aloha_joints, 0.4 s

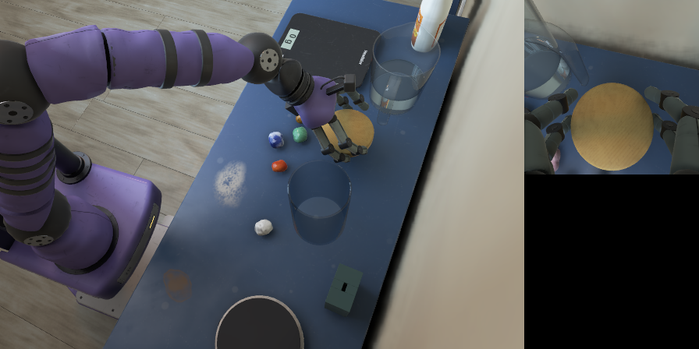R joints -34 22 7 97 139 -31 -32, 587 339 77, 62 13 -77, 20 -98 0, 78, tips 18 -47 147, 18 47 147, -18 54 146, -18 -54 146. Torso joints 321. Camera 635 -64 755, -25 35 -90, 93 33 -12
[-0.602, 0.389, 0.117, 1.693, 2.419, -0.546, -0.552, 0.62, 0.018, -0.047, 0.147, 0.018, 0.047, 0.147, -0.018, 0.054, 0.146, -0.018, -0.054, 0.146, 0.321]

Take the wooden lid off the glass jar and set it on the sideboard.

[-0.650, 0.439, 0.056, 1.754, 2.311, -0.451, -0.415, 0.61, 0.018, -0.046, 0.147, 0.018, 0.046, 0.147, -0.018, 0.007, 0.139, -0.018, -0.008, 0.139, 0.321]
